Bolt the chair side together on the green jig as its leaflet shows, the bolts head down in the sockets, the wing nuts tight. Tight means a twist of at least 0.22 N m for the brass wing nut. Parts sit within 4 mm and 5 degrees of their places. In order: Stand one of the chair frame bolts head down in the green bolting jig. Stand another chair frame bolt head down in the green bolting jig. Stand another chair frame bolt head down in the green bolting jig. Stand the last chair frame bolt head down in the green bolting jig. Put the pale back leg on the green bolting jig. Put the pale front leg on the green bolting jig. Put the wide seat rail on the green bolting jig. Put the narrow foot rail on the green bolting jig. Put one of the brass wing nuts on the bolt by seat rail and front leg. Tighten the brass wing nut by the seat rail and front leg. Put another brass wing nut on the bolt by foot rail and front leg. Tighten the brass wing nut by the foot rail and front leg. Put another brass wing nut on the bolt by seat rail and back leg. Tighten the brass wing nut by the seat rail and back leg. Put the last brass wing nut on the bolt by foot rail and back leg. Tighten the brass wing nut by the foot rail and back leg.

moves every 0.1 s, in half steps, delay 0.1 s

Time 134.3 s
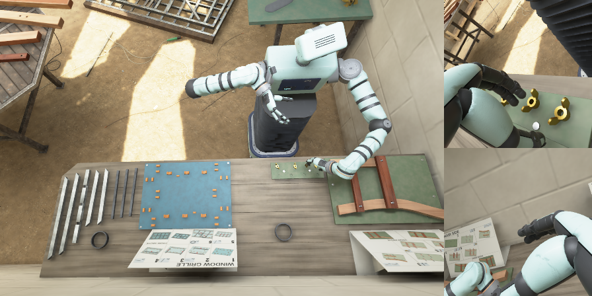C569 R550717367591535478476501403081t513490603i518589604m503590605e451737411 L598809336500600500582500443044t513489604i520433605m506433605e666768372

R501448509e500450519 L501448504e483464513
R501446504e502448513 L501446504e480460510
R500450500e504454508 L501452503e480462510
R501460496e503458505 L503462499e480466510
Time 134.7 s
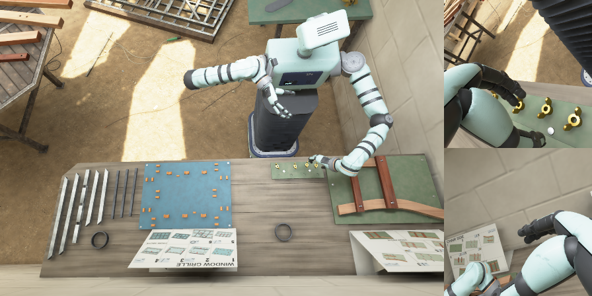C569 R550706368591534478477500403081t513490603i518589604m503590605e451726415 L598798336500600499582500443044t513489604i520433605m506433605e663760375

R502474494502500501500e499464508 L501476498e480472510
R501490496 L500490500501500498500e484490505
hold
L501500503500500500500
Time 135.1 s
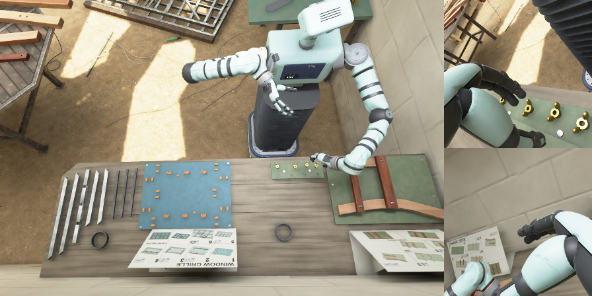C569 R550701367591534478477501403081t513490603i518589604m503590605e451718417 L598792336500600500582500443044t513489604i520433605m506433605e660754377

hold
hold
L503494503 B499501500
B494505500
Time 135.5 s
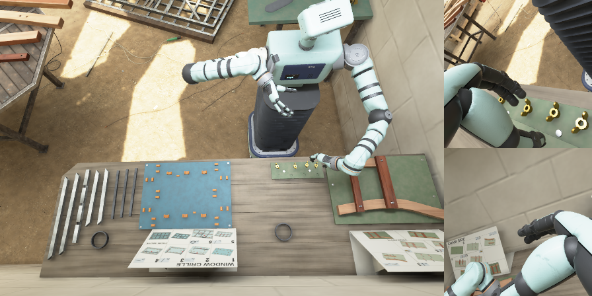C569 R550701367591534478477501403081t513490603i518589604m503590605e451719417 L598793336500600500582500443044t513489604i520433605m506433605e660755377

R503496505 B487510500
B485512500
B490507500
hold
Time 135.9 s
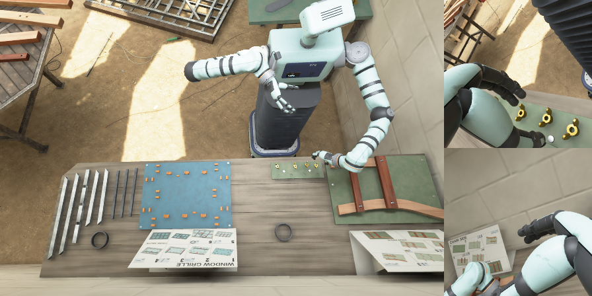C569 R553701371591534478477501403081t513490603i518589604m503590605e455718422 L602793340500600500582500443044t513489604i520433605m506433605e664755382

hold
hold
hold
hold
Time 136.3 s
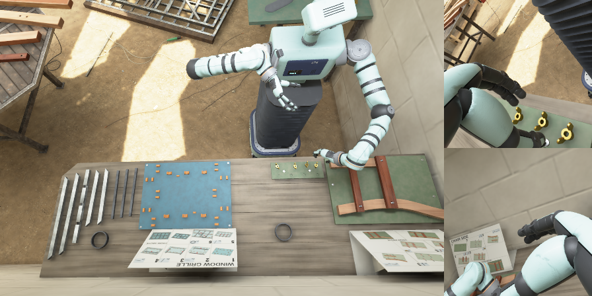C569 R553702371591534478477501403081t513490603i518589604m503590605e455719422 L602793341500600500582500443044t513489604i520433605m506433605e663755382

hold
hold
hold
hold
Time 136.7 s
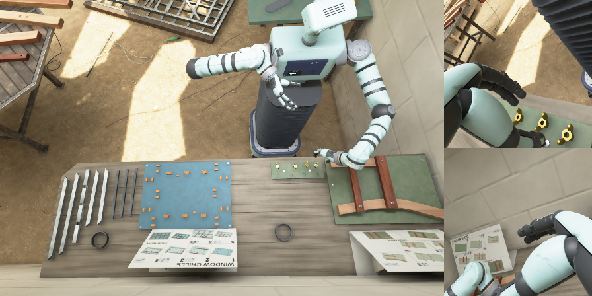C569 R554701373591535478477500403081t513490603i518589604m503590605e455719423 L603793342500600500582500443044t513489604i520433605m506433605e664755382

L498532499500494500500t500498500i500502500m499501500
L500562500500488500500t500495500i500505500m499505500
L501564503500488500500t500495500
L501554503500490500500t500495500i500505500m500505500
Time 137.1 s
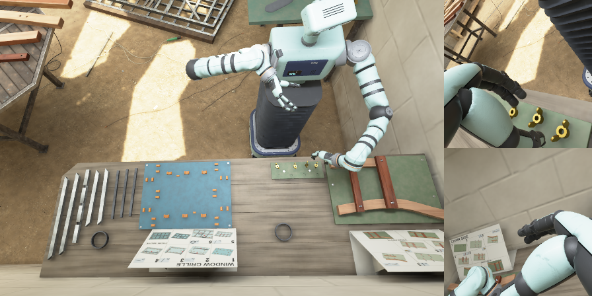C569 R553701372591534478477501403081t513490603i518589604m503590605e455719422 L602800341500600500584500446041t513488604i520434605m505434605e664759383

L502538501500492500500t500496500i500505500m500504500
L502524501t500496500m500504500
L501510503t500499500i500501500m501500500
Lt500495499i500502499m500502499
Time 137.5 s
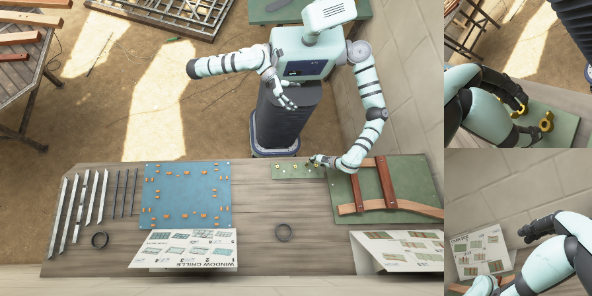C569 R554701372591534478477501403081t513490603i518589604m503590605e455719422 L602810341500600501587500451030t513483604i520440605m505440605e663765385

L501496503t500499500i500501500m500501500
Lt500496500i500502500m500502500
Lt500491498i499504499m500504499
Lt499500500i500499500m500499500
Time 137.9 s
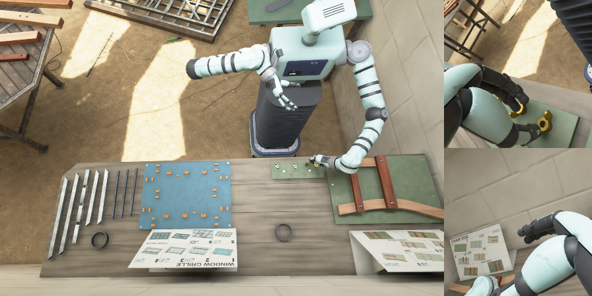C569 R554701372591534478477501403081t513490603i518589604m503590605e455719422 L602810341500600501587500451024t513479604i520442605m505442605e663765385

Lm500499500
L503496503m500498501
hold
L501496503t500501500
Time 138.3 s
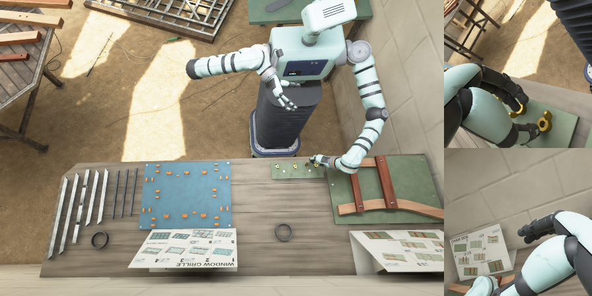C569 R554701372591534478477501403081t513490603i518589604m503590605e455719422 L602810341500600501587500451025t512479604i520441605m505441605e663765385

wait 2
L504510499497508501500
L505522497497518501500
L504524499500514500500
L501520503
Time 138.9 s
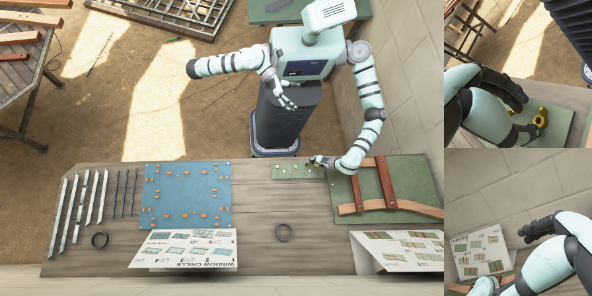C569 R554701372591534478476501403081t513490603i518589604m503590605e455719422 L603813340500600500584500445026t512480604i520441605m505441605e661766385

L501516503
L501514503
hold
L501500503
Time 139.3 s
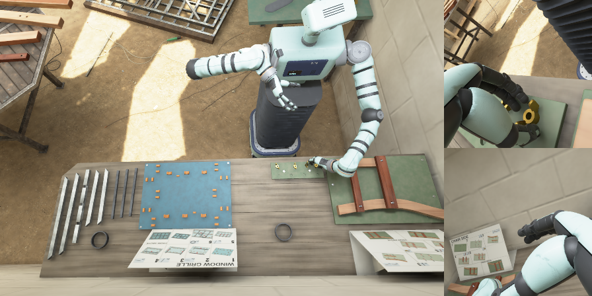C569 R554701372591534478477501403081t513490603i518589604m503590605e455719422 L603817340500600500583500444026t512480604i520441605m505441605e659768385

hold
hold
Lt500496500i500504500m500505500
hold
Li500504500m500505500
